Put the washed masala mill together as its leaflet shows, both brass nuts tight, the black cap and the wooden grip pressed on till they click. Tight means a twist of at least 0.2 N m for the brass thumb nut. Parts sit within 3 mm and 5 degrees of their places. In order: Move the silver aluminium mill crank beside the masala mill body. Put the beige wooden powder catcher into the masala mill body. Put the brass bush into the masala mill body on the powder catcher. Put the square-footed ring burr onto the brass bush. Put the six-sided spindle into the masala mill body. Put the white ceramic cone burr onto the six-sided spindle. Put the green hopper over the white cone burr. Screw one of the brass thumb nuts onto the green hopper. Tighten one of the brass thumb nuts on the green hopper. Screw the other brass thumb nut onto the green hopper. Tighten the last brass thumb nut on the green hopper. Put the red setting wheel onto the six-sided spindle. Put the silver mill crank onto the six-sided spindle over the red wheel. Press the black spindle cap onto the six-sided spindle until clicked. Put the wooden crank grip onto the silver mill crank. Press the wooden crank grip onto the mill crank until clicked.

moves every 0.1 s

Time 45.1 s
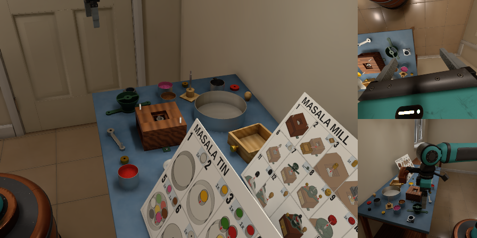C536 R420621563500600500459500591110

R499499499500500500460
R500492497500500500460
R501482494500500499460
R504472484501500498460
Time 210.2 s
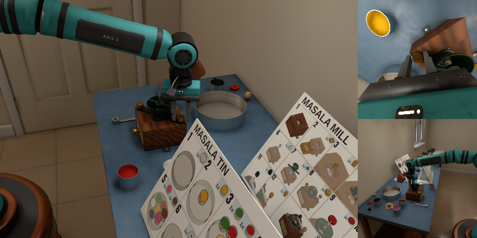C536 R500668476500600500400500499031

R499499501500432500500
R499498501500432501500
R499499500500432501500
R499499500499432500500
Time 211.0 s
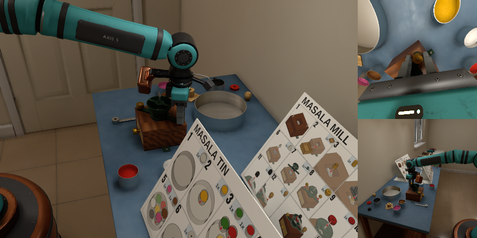C536 R500668476500600500489500401031

hold
hold
R499499500500524499469
R499499500500547499500
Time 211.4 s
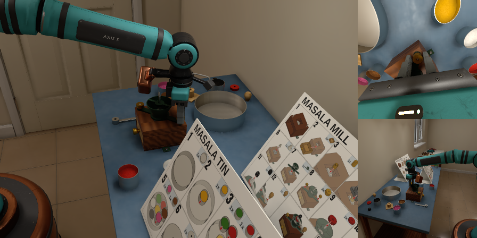C536 R500668476500600500484500401024

R499499501500564499500
R499499501500567500500
R499499501500568500500
R499499501500566500500
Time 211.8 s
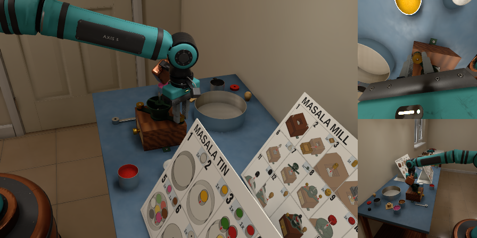C536 R500668476500600499418499443024

R499499501500553499500
R499499501500537499500
R499499502500526499500
R500499502500522499500
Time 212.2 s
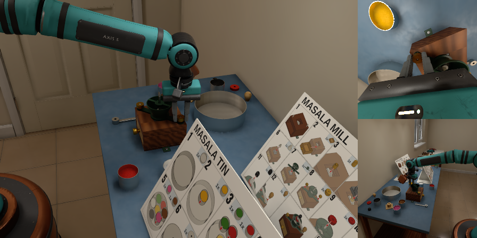C536 R500668476500600499400499494024

R500499502500522499500
R500499502501524499500
R500499501501536499500
R500499501500551499500
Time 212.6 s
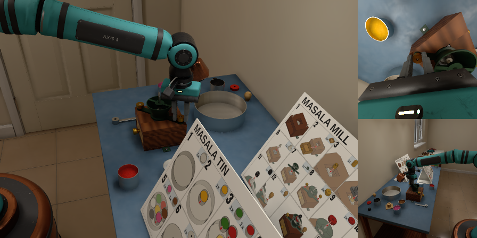C536 R499668476500600500403500526023

R500499501500563499500
R500499501500567499500
R500499501500568499500
R500499501500566499500
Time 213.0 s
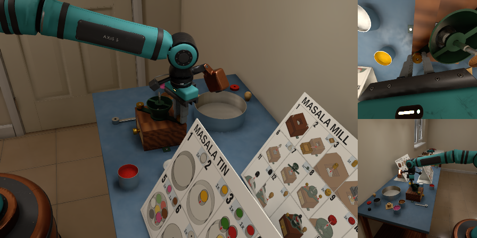C536 R499668476499600500451500587023

R500499501500554499500
R500499501500539499500
R501499501499527499500
R501499501499523499500
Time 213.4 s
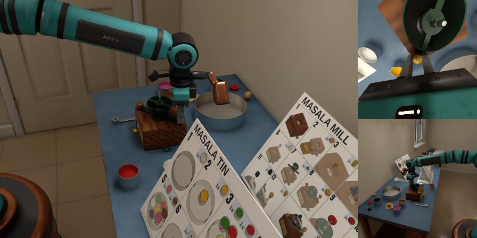C536 R499668476499600500505500600023

R501499501499522499500
R500499501500523499500
R500499500500534499500
R500499500500549499500
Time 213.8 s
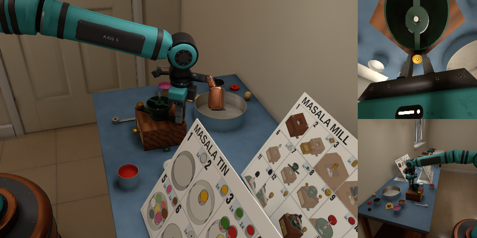C536 R499668476499600500535500594023

R500499500500562499500
R500499500500567499500
R500499500499568499500
R500499500499568500500
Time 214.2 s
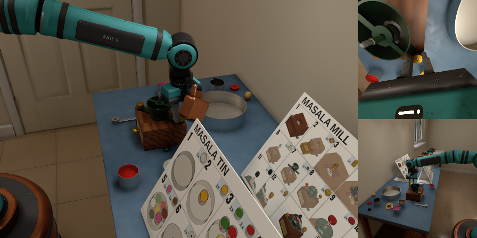C536 R499668477500600500591500542023

R500499500500568500500
R500499500500568500500
R500499500500568500500
R500499500500568500500
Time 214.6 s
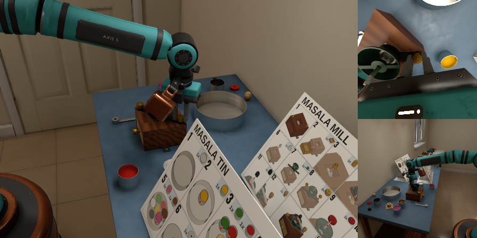C536 R500668476500600500592500460023

R500499500500568500500
R499499500500566500500
R499499500500549500500
R499499500500526500500
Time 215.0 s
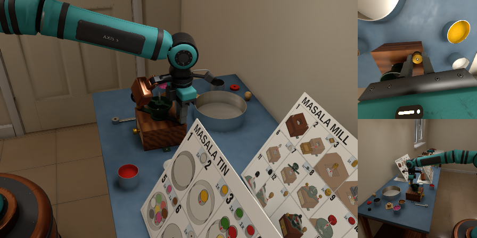C536 R500668476500600500537500407023

hold
hold
hold
R499499500500477500510
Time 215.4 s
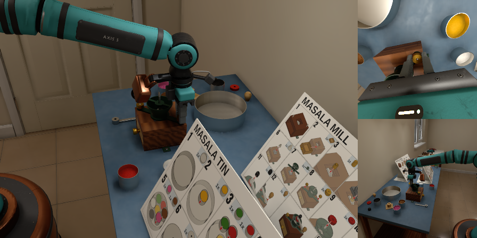C536 R500668476500600500530500405023

R499499500500454500508
R499499500500436500500
R499499501500432499500
R499499501499432499500
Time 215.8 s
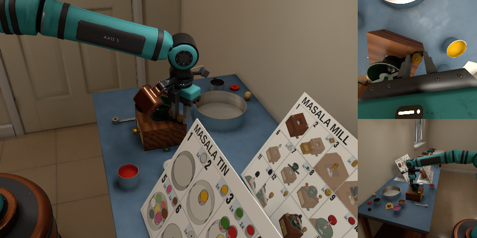C536 R500668476500600500582501442031

R499498501499432499500
R499498500499432500500
R499498500500432500500
R499499500500432500500
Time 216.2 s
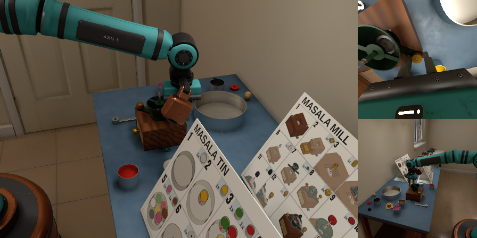C536 R500668476500600500597500522031

R498499501500432500500
R498499501500432500500
R499498501500432500500
R499498500500432500500
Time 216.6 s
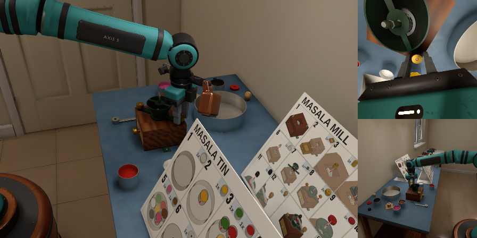C536 R500669476499600500548501587031

R499498500500432499500
R499499500500432499500
R499498500501433500500
R499499500500433500500
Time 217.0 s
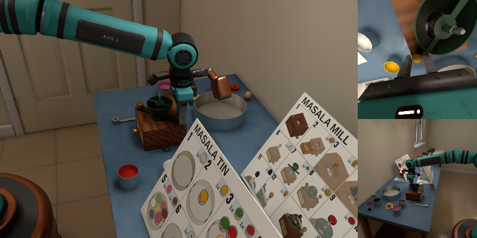C536 R500668476500600499467501595031

R499499500500432500500
R498499501500432500500
R498498501500432501500
R499498501500432501500
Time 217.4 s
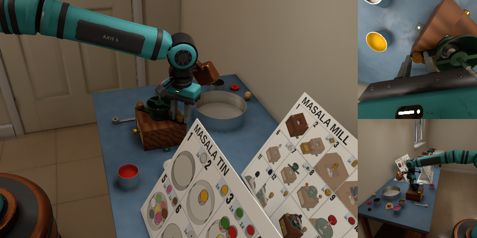C536 R500668476500600499408500539031

R499498500500432500500
R499499500500432500500
R499499500500433500500
R499499500500433501500
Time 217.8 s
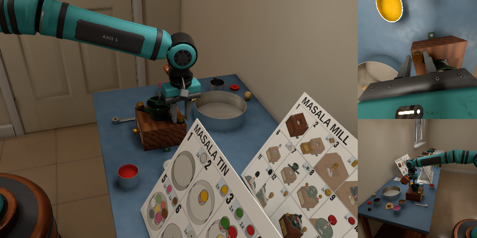C536 R500668476501600499409500458031

R499499500500432501500
R499498500500432501500
R499498501500436500500
R499498501500456500500
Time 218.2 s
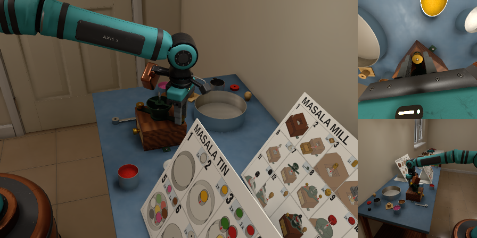C536 R500668476500600500470500405031

R499499501500478500500
hold
hold
hold
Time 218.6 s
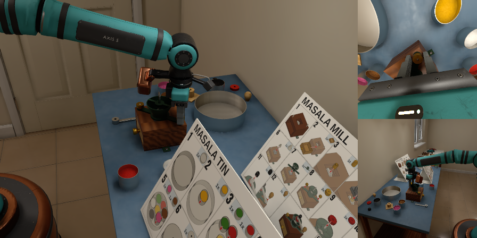C536 R500669476500600500489500401031

R499498500499523500469
R499498500499546500500
R499499501500564500500
R499499501500568499500
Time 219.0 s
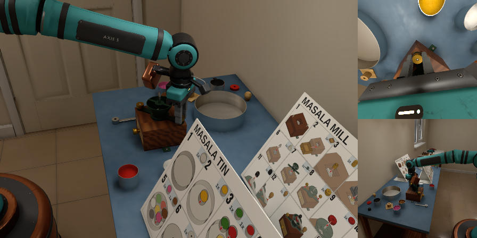C536 R500668476500600500448499415023

R499499501500569499500
R499499501500568499500
R499499501500568499500
R499499501500568499500
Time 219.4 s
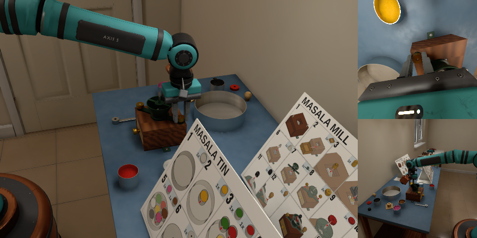C536 R500669476500600499402499482023

R500499501500568499500
R500499501500568499500
R500499501500568499500
R500499501500568499500
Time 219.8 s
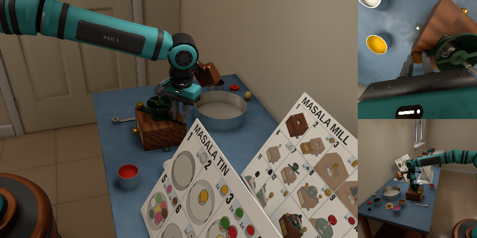C536 R499669476499600500421499561023

R500499501500568499500
R500499501499568499500
R501499501499568499500
R501499501499568499500
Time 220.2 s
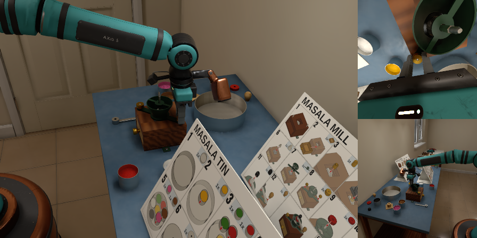C536 R499669476499600500493500600023

R501499501499567499500
R501499501499567499500
R501499500499568499500
R500499500499568499500
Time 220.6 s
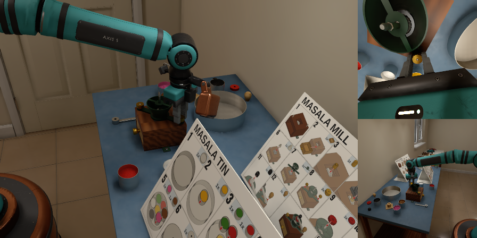C536 R499669477500600500569500573023

R500499500499568499500
R500499500499568500500
R500499500500568500500
R500499500500568500500
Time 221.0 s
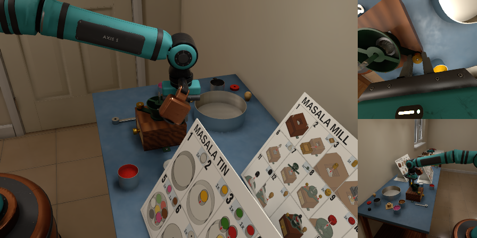C536 R500669477500600500600500497023

R500499500500568500500
R500499500500568500500
R499499500500568500500
R499499500500564499500
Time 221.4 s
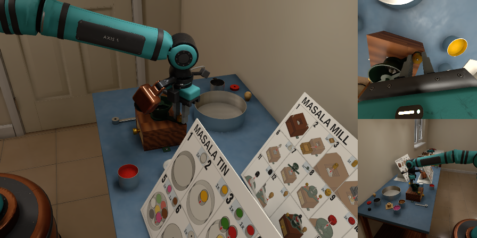C536 R500669476500600500565500424023

R499499500500544499500
R499499500500522500500
hold
hold
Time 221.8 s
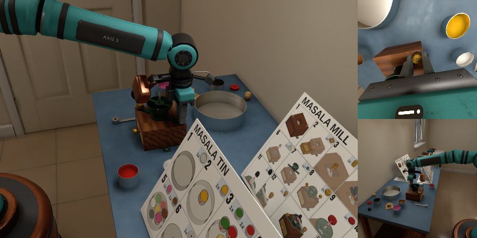C536 R500669476500600500530500405023

hold
R499499500500477500510
R499499500500454500508
R499499500500437500500
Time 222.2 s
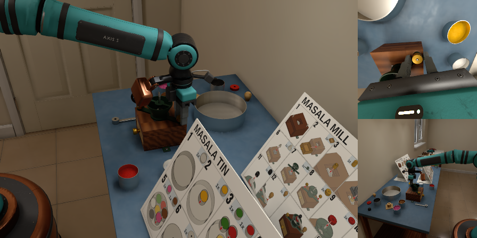C536 R500669476500600500551500414031

R499499501500434500500
R499498501500434500500
R499498501499433500500
R499498500499433499500
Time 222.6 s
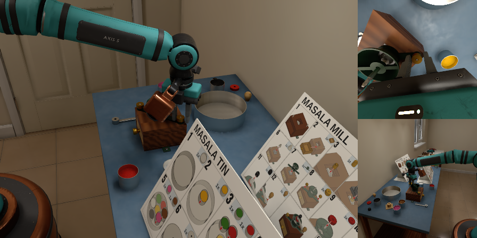C536 R500669476499600500598501478031

R498499500500433499500
R498499500500434500500
R498499501500434500500
R499498501500434500500
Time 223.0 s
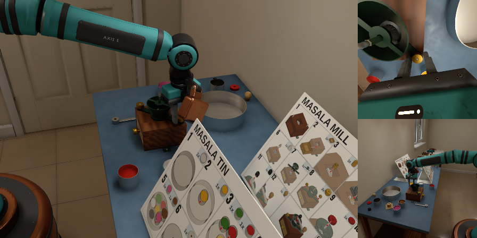C536 R500669476500600500582501557031

R499498501500433500500
R499498500500433500500
R499499500500433499500
R499499500500434499500
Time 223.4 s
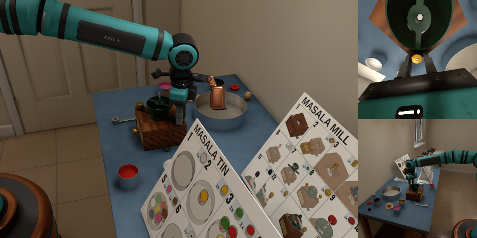C536 R500669476500600499514501599031

R499498500500434500500
R499498501500434500500
R499499500500437500500
R499499500501456500500
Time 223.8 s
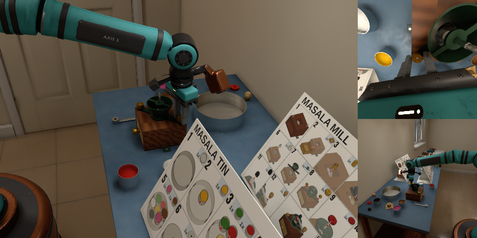C536 R500669476500600499438501578031

hold
hold
R499498501500500500500
hold
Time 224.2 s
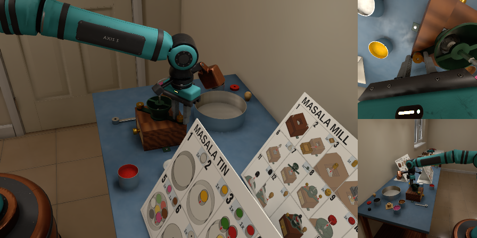C536 R500669476500600500424500565031

R498498501500504500469
R499499500500523500500
R499499500500544500500
R499499500500560500500
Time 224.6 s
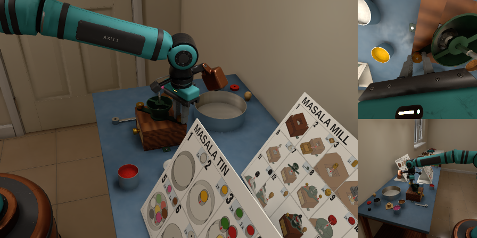C536 R500669477500600500441500581023

R499499500500562500500
R499499500500544500500
R499499500500522500500
hold
